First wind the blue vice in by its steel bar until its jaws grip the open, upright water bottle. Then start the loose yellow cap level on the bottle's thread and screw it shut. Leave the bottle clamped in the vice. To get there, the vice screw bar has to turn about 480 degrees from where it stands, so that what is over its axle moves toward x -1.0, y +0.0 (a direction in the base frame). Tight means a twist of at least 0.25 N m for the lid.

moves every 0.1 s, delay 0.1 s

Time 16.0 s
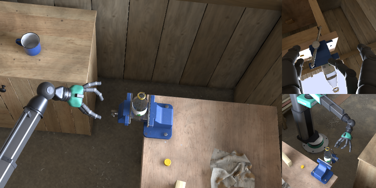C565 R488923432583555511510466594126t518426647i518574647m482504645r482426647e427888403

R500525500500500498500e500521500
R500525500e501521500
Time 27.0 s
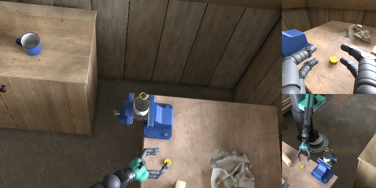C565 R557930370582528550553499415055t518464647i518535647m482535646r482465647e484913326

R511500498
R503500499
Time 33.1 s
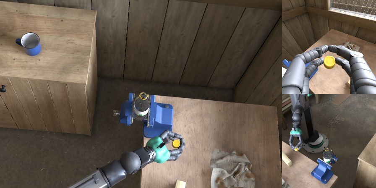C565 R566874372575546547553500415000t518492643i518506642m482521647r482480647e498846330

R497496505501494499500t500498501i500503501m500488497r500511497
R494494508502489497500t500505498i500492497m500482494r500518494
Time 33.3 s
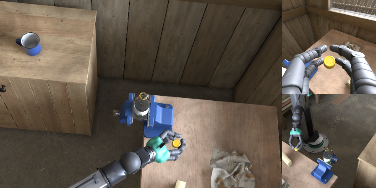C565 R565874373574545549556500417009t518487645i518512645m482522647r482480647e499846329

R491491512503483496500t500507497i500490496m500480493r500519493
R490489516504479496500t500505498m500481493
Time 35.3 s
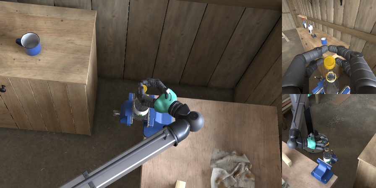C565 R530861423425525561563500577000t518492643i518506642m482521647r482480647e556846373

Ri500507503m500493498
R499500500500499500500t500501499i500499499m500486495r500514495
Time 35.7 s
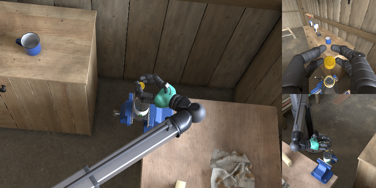C565 R529862425422526557559500581008t518488645i518511644m482522647r482480647e557846376

Ri500495498
R501502500500500500500t500501500i500499500m500484495r500517494
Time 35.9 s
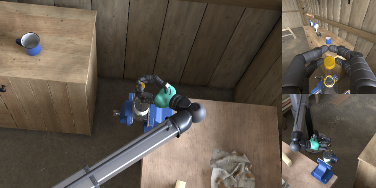C565 R529862425422526556558500581000t518492643i518505642m482521647r482480647e557846376

R503506498498499498500t500494502i500509503m500494498r500507498
R505510495497499496500
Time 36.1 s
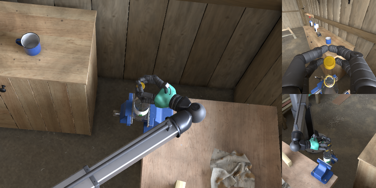C565 R529862425422526556558500581000t518492643i518506642m482521647r482480647e557846376

R505512494496499495500t500498501i500503501m500489497r500511497
R504513496496499495500t500505498i500492497m500482494r500517494
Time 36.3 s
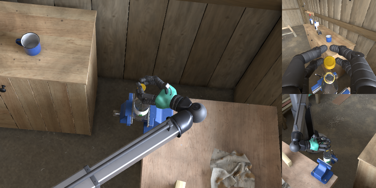C565 R531865423422531555558500582009t518487645i518512644m482522647r482480647e558846376

R503512498497499495500t500507497i500490496m500480493r500519493
R502511498497499495500t500505498
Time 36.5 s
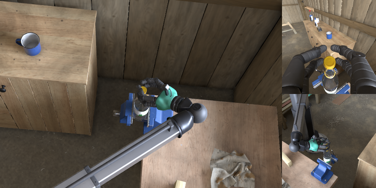C565 R532867423423534553557500582004t518489644i518510644m482522647r482480647e558846376

R500510499497499495500
R499509501497500496500t500497502i500504502m500489497r500512497
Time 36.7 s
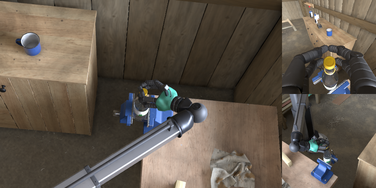C565 R532870422424538552556500583000t518492643i518506642m482521647r482480647e558846376

R499508501497500497500t500494502i500508503m500494498r500507498
R500507500498500497500t500495502i500507503m500492498r500508498
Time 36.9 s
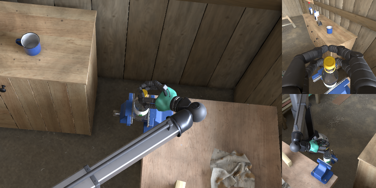C565 R532872422425542551556500583000t518492643i518506642m482521647r482480647e557846377

R500505500499500498500t500502499i500498499m500486496r500515495
R500504500499500498500t500507497i500491495m500481493r500519492
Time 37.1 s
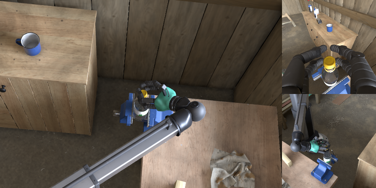C565 R532873422426544550556500583008t518488645i518512645m482522647r482480647e557846377

Ri500491496r500519493
hold
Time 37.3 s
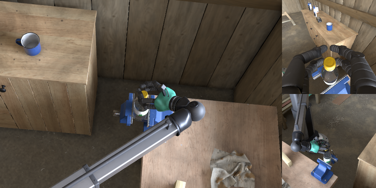C565 R532874422427546550556500583000t518491644i518508643m482521647r482481647e556846377

Rt500501500i500499500m500484494r500516494
Rt500494503i500508504m500494499r500506499
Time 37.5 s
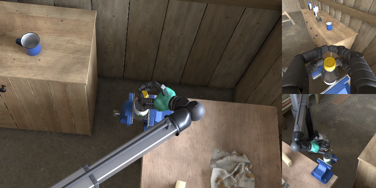C565 R532874422427546550556500583000t518493643i518506642m482521646r482481647e556846377

R500500500500502500500i500508503r500506498
R500500500500506500500t500498501i500503501m500489497r500511497
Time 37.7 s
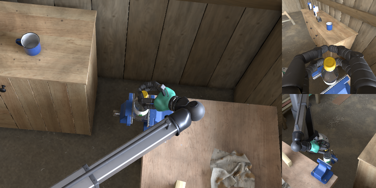C565 R532874422427546550556500583004t518490645i518509644m482521647r482480647e556846377

R500500500500511500500t500505498i500493497m500482494r500517494
R500500500500517500500t500507497i500490496m500481493r500519493
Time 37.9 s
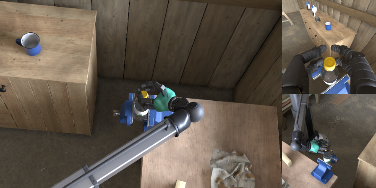C565 R532874422429546553560500580008t518488645i518512645m482521647r482480647e555846376

R500500500500522500500
R499500499500526500500i500496498
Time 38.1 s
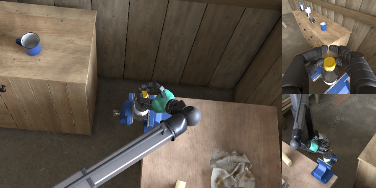C565 R532874423438546564572500569000t518492643i518506642m482521647r482480647e547846368

R499500499500528500500t500497501i500504502m500489497r500511497
R499500500500528500500t500494502i500509503m500494498r500506498
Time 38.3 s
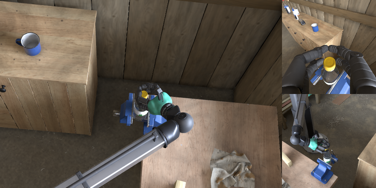C565 R532874423449546573582500558000t518492643i518505642m482521647r482480647e543846364

R499500500500528500500t500495502i500507503m500493498r500508498
R499500500500528500500t500502499i500498499m500486495r500514495
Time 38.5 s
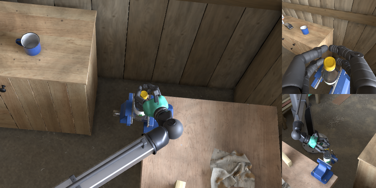C565 R533874423465546582592500539003t518490644i518509644m482521647r482480647e533846359

R499500500500528500500t500507497i500490496m500481493r500519493
R499501500500528500500
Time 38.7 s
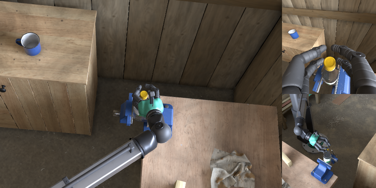C565 R533874423483546587598500519007t518488645i518511645m482521647r482480647e523846355

R499501500500528500500
R499501500500528500500t500501500i500499499m500483494r500516494
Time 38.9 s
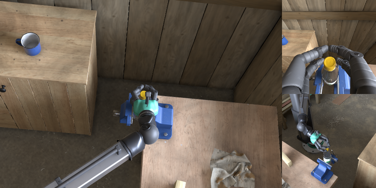C565 R534874424506546588600501492000t518492643i518505642m482521647r482481647e507846354

R499501500499528499500t500494502i500509503m500494498r500506498
R499501499499528499500
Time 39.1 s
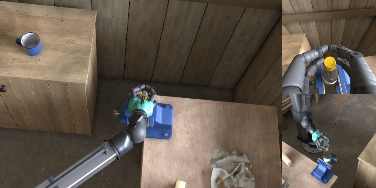C565 R534874423520546586597501477000t518492643i518506642m482521647r482481647e502846355

R499501500500527500500t500498501i500503501m500489497r500511497
R500501500500525500500t500505498i500492497m500482494r500517494
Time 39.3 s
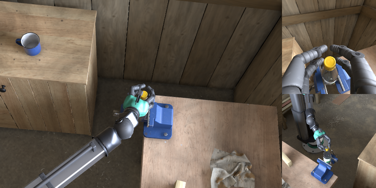C565 R534874423542546578588500452009t518488645i518512645m482522647r482480647e488846360

R499501500500524500500t500507497i500490496m500481493r500518493
R499501501499523500500
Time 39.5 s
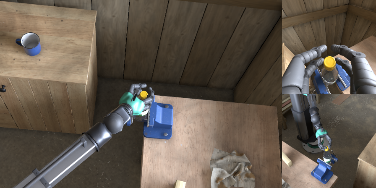C565 R535874423556546569578500437001t518491644i518508643m482521647r482480647e481846364

R499501501499522500500r500518493
R499501500499524500500t500497502i500504502m500489497r500511497
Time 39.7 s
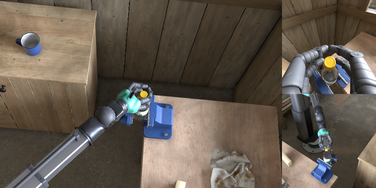C565 R535874423566546559566500425000t518492643i518506642m482521647r482481646e476846370

R499501500500527500500t500494502i500508503m500493498r500505498
R499501501500528500500t500495502i500507503m500492498r500507498
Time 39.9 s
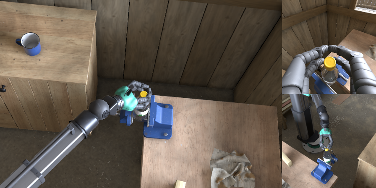C565 R535875423574547549556500417000t518492643i518506642m482521647r482481646e474846373

R500501500499529500500t500502499i500498499m500485495r500513495
R500500500499529500500t500507497i500491495m500480492r500518493
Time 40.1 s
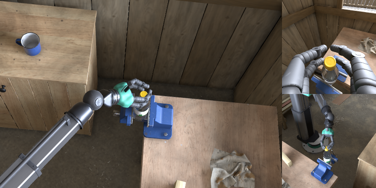C565 R535875422582547534538501407008t518488645i518512645m482523647r482481646e469846382

R500500500500529500500i500491496m500480493
R499500500500528500500t500503499m500481493
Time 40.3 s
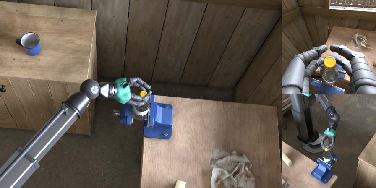C565 R536875422587546516517500402001t518491643i518508643m482521647r482481646e467846392

R499500500499524500500t500501500i500499500m500483494r500516494
R499500501499517500500t500494502i500508503m500494498r500506498
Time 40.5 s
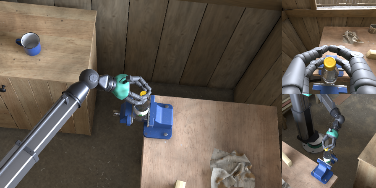C565 R536874421589546498497501400000t518493643i518506642m482521647r482481646e467846402

Rt500494502i500508503
R499500500499503500500t500498501i500503501m500488496r500510497
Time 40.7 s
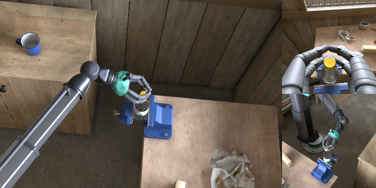C565 R536874421587546485483501401003t518490644i518509643m482522647r482481646e468846409

Rt500505498i500493497m500481493r500516494
Rt500507497i500490496m500480493r500518493
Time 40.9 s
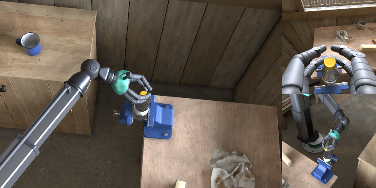C565 R536874421587546484482500402007t518488645i518511644m482522647r482481646e468846410

Rt500505498m500481493
R498500500500499500500t500498500i500501500m500486495r500512495
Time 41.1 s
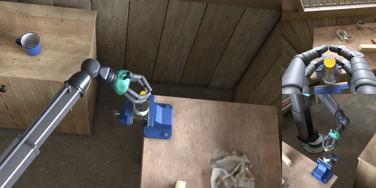C565 R536874421587546484482500402000t518492643i518506642m482521647r482481646e468846410

R498500500500497500500t500488503i500513504m500497498r500501499
R499500500500494500500t500481503i500521504m500505499r500493500
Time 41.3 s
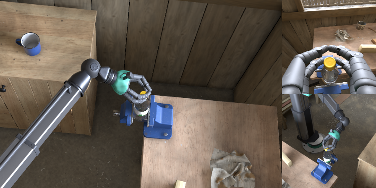C565 R536874421587546485483500402000t518492643i518506642m482521647r482481646e468846410

R499501500500491500500t500484503i500519504m500507500r500492500
R499501499500485501500t500491501i500512502m500506500r500492500
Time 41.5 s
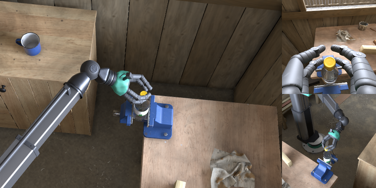C565 R536874421588546488487500401019t518481645i518516645m482523647r482479646e468846407

R500501499500479501500r500496500
R500500499500473500500m500501500
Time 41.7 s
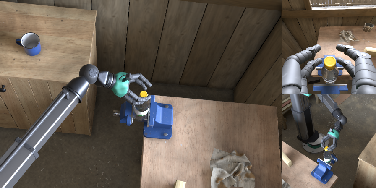C565 R536875421588547501502500400038t518473646i518527647m482528647r482472646e467846398

R500500499500469500500
R500501498500469500500
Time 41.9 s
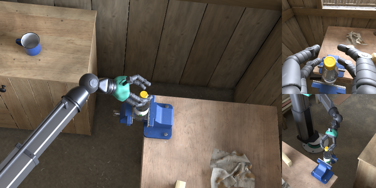C565 R535875422587547515517500402039t518472646i518527647m482529647r482472646e467846392

R500501499500470500500
R500500500500472500500
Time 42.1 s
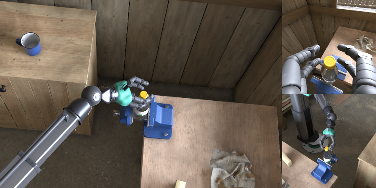C565 R535875422579547539545500411039t518472646i518528647m482528647r482472646e472846376

R501500499501475500500
R501500498500477500500
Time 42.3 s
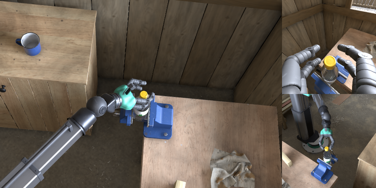C565 R535875423569547555562500422039t518472646i518528647m482528647r482472646e477846369

R501500499500477500500
R500500500500476500500
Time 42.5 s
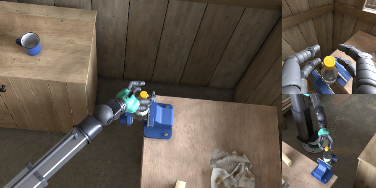C565 R535875422562547563571500430039t518472646i518528647m482528647r482472646e479846366

R500500500500476500500
R501500500500473500500
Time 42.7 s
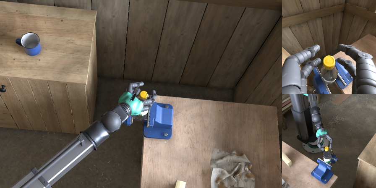C565 R535875422547547575585500447039t518472646i518528647m482528647r482472646e489846358

R501500500500468500500
R501500500500466500500
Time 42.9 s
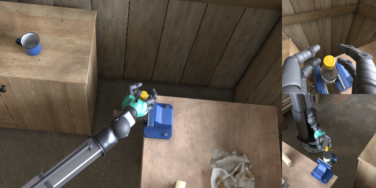C565 R534875423530547583594500466039t518472646i518528647m482528647r482472646e500846355

R501500500500466500500
R501500500500465501500
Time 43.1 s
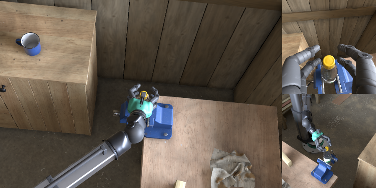C565 R534875423513547587599500485039t518472646i518528647m482528647r482472646e506846354

R502500500500465501500
R502500500500466500500
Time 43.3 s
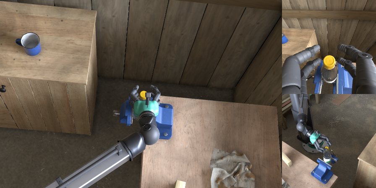C565 R534875422490547588599500511039t518472646i518528647m482528647r482472646e519846354

R501500500500466500500
R501500501499465501500
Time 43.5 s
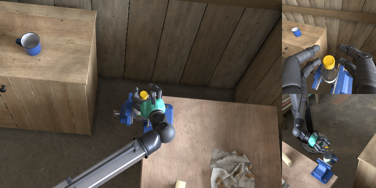C565 R533874422463547581591499542039t518472646i518528647m482528647r482472646e538846360

R502501502499466500500
R502501502499471500500
